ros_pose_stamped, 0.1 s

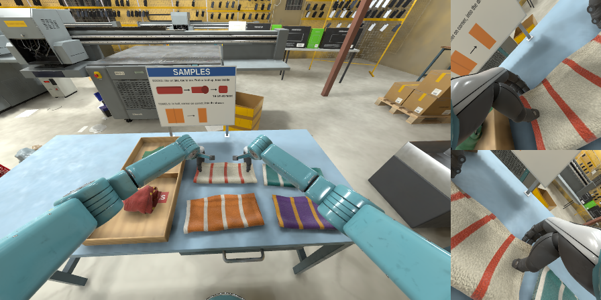R 637 -106 844, -3 0 -100, 100 0 -3, 44, tips 16 17 125, 21 76 125, 4 76 125. L 638 117 844, -3 0 -100, -100 0 3, 44, tips 15 -17 125, 21 -76 125, 4 -76 125. Base. Head 0 42. Camera 147 0 1383, 74 0 -67, 0 -100 0
right_pose: {position: {x: 0.6369, y: -0.1058, z: 0.8437}, orientation: {x: -0.707, y: -0.707, z: 0.011, w: 0.012}}
right_gripper: {position: 0.0445}
right_thumb: {thumb_x: 0.0155, thumb_y: 0.0168, thumb_z: 0.1247}
right_index: {index_x: 0.0212, index_y: 0.0763, index_z: 0.1251}
right_middle: {middle_x: 0.0043, middle_y: 0.0763, middle_z: 0.1252}
left_pose: {position: {x: 0.6380, y: 0.1167, z: 0.8437}, orientation: {x: 0.707, y: -0.707, z: -0.012, w: 0.012}}
left_gripper: {position: 0.0443}
left_thumb: {thumb_x: 0.0151, thumb_y: -0.0169, thumb_z: 0.1246}
left_index: {index_x: 0.0209, index_y: -0.0764, index_z: 0.1250}
left_middle: {middle_x: 0.0040, middle_y: -0.0762, middle_z: 0.1254}
base: {forward: 0.0000, left: 0.0000, turn_left: 0.000}
head: {pan: -0.001, tilt: 0.735}

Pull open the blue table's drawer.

right_pose: {position: {x: 0.6402, y: -0.1058, z: 0.8447}, orientation: {x: -0.707, y: -0.707, z: 0.005, w: 0.006}}
right_gripper: {position: 0.0441}
right_thumb: {thumb_x: 0.0153, thumb_y: 0.0168, thumb_z: 0.1247}
right_index: {index_x: 0.0213, index_y: 0.0768, index_z: 0.1258}
right_middle: {middle_x: 0.0043, middle_y: 0.0760, middle_z: 0.1252}
left_pose: {position: {x: 0.6412, y: 0.1167, z: 0.8437}, orientation: {x: 0.707, y: -0.707, z: -0.007, w: 0.008}}
left_gripper: {position: 0.0442}
left_thumb: {thumb_x: 0.0153, thumb_y: -0.0165, thumb_z: 0.1248}
left_index: {index_x: 0.0208, index_y: -0.0761, index_z: 0.1250}
left_middle: {middle_x: 0.0043, middle_y: -0.0768, middle_z: 0.1254}
base: {forward: 0.0000, left: -0.0001, turn_left: 0.000}
head: {pan: 0.001, tilt: 0.733}
